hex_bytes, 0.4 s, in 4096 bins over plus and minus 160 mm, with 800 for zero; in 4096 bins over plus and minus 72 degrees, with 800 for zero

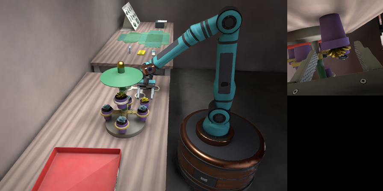R -1 677 988, -10 37 -92, 99 0 -11, 71. Base. Camera 747, -1 56 83, 100 1 0

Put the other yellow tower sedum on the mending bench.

5F487C57B8CF7F88584C2800800800
